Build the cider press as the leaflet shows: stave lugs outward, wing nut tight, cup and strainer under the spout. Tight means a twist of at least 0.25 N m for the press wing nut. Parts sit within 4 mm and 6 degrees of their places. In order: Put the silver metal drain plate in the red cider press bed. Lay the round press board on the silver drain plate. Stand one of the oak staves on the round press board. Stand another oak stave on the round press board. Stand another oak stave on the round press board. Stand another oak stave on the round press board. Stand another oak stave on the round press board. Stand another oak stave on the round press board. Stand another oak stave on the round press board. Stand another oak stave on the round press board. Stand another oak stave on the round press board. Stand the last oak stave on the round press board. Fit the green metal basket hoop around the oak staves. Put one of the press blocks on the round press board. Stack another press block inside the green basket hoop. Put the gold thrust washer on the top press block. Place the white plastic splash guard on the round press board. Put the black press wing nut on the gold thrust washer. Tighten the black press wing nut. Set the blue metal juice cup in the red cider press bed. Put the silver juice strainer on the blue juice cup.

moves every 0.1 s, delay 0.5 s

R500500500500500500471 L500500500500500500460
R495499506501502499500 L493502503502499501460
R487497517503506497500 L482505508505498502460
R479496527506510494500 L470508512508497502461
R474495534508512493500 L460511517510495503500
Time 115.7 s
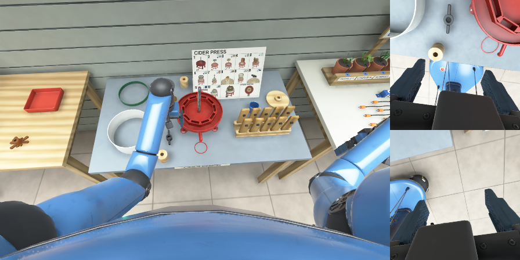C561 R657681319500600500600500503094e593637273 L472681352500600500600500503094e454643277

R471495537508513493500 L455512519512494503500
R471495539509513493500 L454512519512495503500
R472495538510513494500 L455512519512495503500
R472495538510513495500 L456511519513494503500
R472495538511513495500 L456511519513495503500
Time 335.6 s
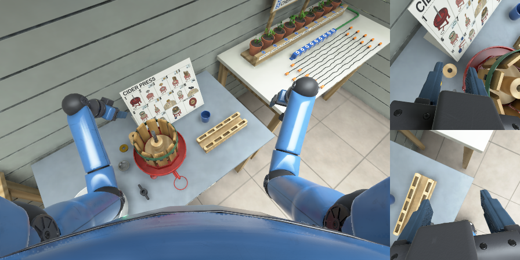C561 R595673370512593535594500467080e564644278 L420671361522586546589501455039e435648265

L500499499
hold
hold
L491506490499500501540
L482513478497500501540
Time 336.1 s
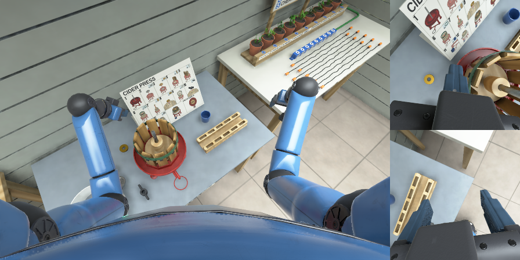C561 R595673370513593535594500467080e564644277 L426667358521586546591500459000e438649261

L476519467495500502540
L472523460493500503540
L472526458492499503540
L473526458492499504540
L473527458492500504535
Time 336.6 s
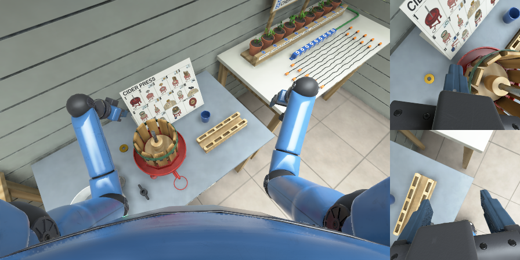C561 R595673370512593535594500467080e564644277 L423669355520587545591500459000e438649258

L473527458491500504500
L474527457491499504500
L474527457491499505500
L474528457490499505500
L474527458490500504500
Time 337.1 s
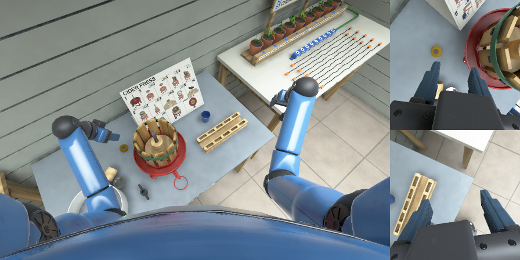C561 R595673370512593535594500467080e564644278 L409682333515593534592500460062e440651248

L477524463491500504500
L481520469493499504500
L489512482
L497504494498500501500
hold
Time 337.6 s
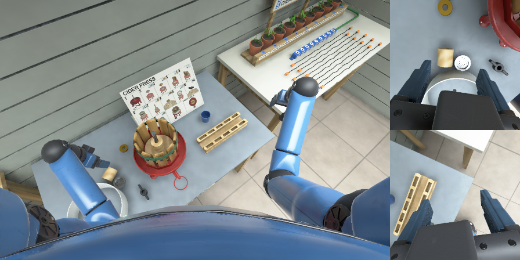C561 R595673370512593535594500467080e564644278 L395697310508598518592499461076e444652241

hold
R500500500
R500505500e500505500 L499505500e500505500
R500513500e500514500 L499513500e500514500
R500520500e500520500 L500519500e500520500
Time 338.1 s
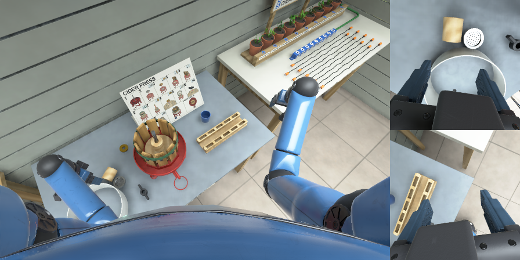C561 R595673370512593535594500467080e564644278 L388704299504599509592500461076e445652240

R500520500e500521500 L500520500e501521500
R500516500e500518500 L500517500e501518500
R500509500e500511500 L500509500e500511500
hold
hold
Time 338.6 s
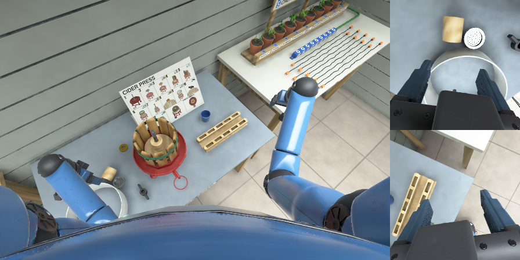C561 R595673370512593535594500467080e564644278 L388705299504599509592500461076e445652240

hold
hold
L502505508495499502490
L504510516490499504500
R500500500 L505514521486498505500
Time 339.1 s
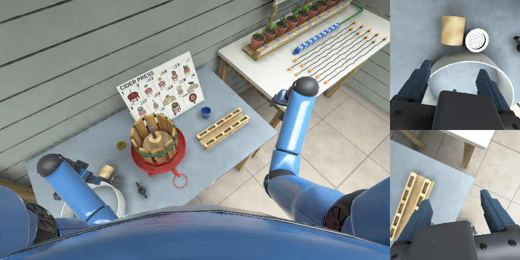C561 R595672370512593535594500467080e564644278 L388704299504599509592500461076e445652240

L505516524483497506500
L506516526482498506500
L506515526483498506500
L506514526483498507500
L506514525483498507500
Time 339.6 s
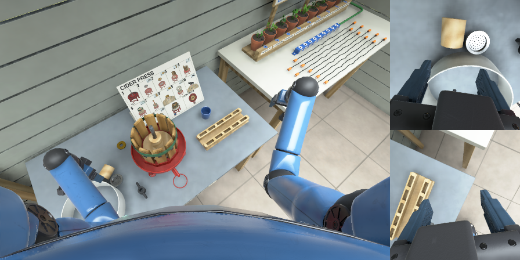C561 R595672370512593535594500467080e564644278 L389707304500600499593500462076e441651246

L505512522486498506500
L504509518489498505500
L503505510494499503500
hold
hold
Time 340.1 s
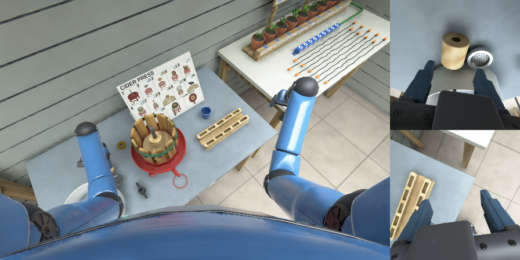C561 R595672370513593535594500467080e564644278 L392716318489593466594499467066e432646270

hold
hold
hold
hold
L500501500
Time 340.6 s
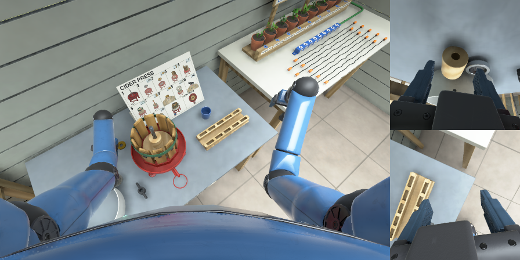C561 R595673370512593535594500467080e564644277 L394719324484587453595501469066e430640281

hold
hold
hold
L497512493499500500500
L495525487
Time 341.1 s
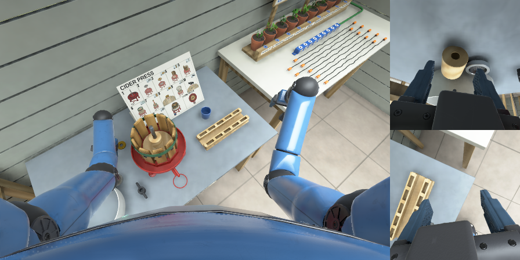C561 R595673370512593535594500467080e564644277 L394719324484587453595501469066e430640281

L494529484
L495526486
L498515491
L499504497
L500500500
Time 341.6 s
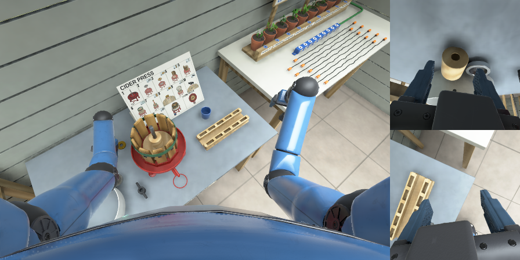C561 R595673370512593535594500467080e564644278 L393723322484586452595500469066e428640282

L500500500500500500460
L500500500500500499460
L500500500500500499460
L500500500500500500500
L500499500500500500460
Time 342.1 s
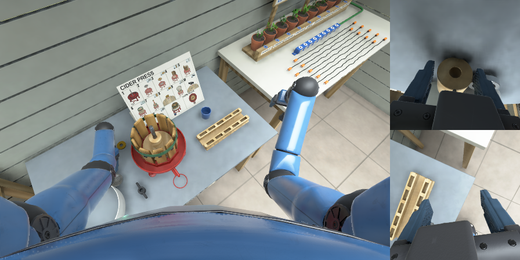C561 R595672370512593535594500467080e564644278 L391732317484586452595500469066e427639283

L500499500500500500460
L500500500500500500490
L500500500500500500490
L500499500500500500490
hold
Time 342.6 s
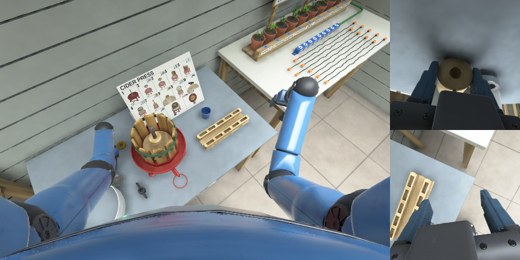C561 R595673370512593535594500467080e564644278 L391732317485586452595500469050e427639283

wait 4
L501487503
L503474507501500499500
L507472509504502495500
L510476509508503491500
L511483508510504488500
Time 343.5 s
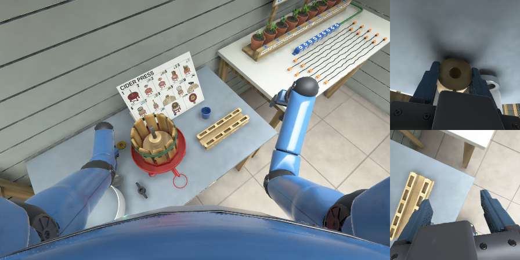C561 R595673370512593535594500467080e564644278 L391732317485586452595499469049e427639283

L511489508511505487500
L511487508512504488500
L512481508513504489500
L513474508514505490500
L513468509515505490500
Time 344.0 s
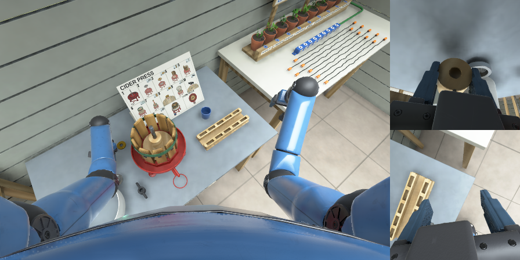C561 R595673370512593535594500467080e564644278 L395720321492592461594494465049e430644273

L514464509515504491500
L514461509515504492500
L514458510516504492500
L514456510516503492500
L515454510516503493500
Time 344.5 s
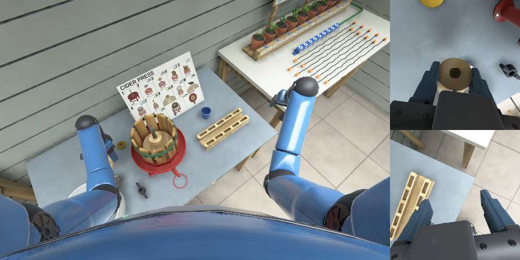C561 R595673370512593535594500467080e564644277 L401710326509598485587485454049e433648263

L516453510516504494500
L518453510516504493500
L520454509516504492500
L524456508516505492500
L528459508516505492500
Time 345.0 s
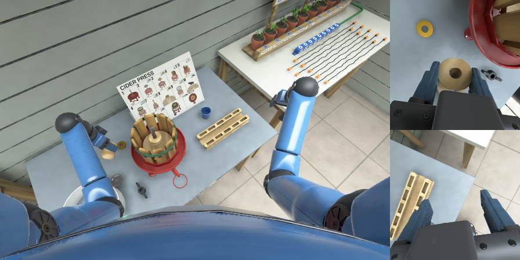C561 R595673370512593535594500467080e564644278 L409687331524596513582488444049e435650256

L532462507515506491500
L536465505514507490500
L541470504513507489500
L545475503512507488500
L549480501511508488500
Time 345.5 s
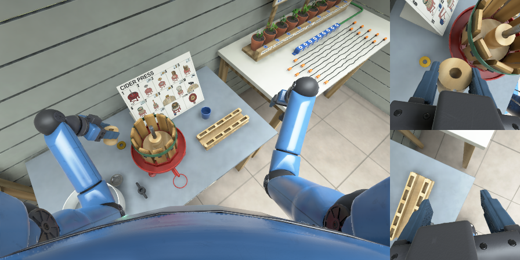C561 R595673370512593535594500467080e564644278 L420662336537584539575497434049e437650254

L550486499510509488500
L539499499508507490500
L525511499505504493500
L512511499
hold
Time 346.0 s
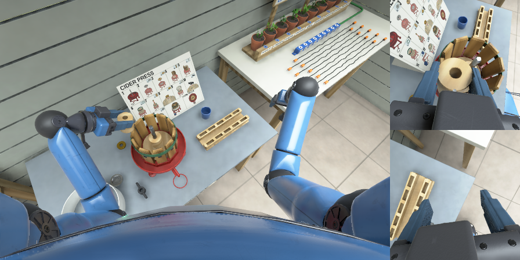C561 R595673370513593535594500467080e564644278 L442645339558564551566500425049e441651248

hold
hold
L501501502
L502502503
L501507502
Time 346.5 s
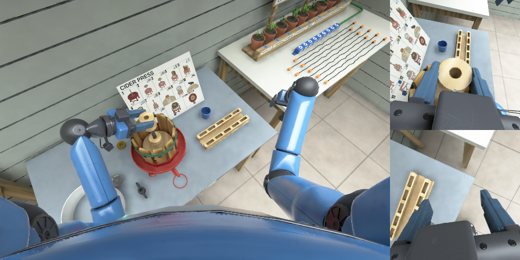C561 R595673370512593535594500467080e564644278 L458646338569550552560500420049e444652242

L500514500
L500523499
L500532501
L500535501
L500536501500500500500
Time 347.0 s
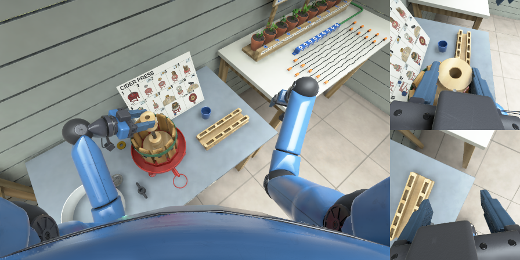C561 R595673370512593535594500467080e564644278 L458648339569551551560500420049e444652242

L501531501
L501523501
L501512501500500500500
L501504501
hold
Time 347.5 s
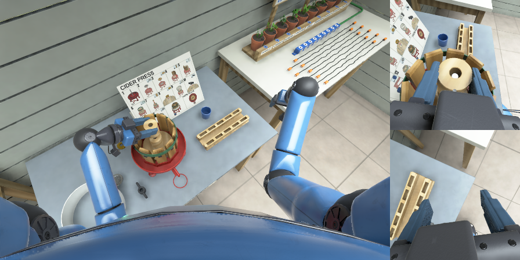C561 R595672370512593535594500467080e564644278 L458664339570550551559500419049e447652237

hold
L501502501499500501517
hold
hold
L501500501500500500500
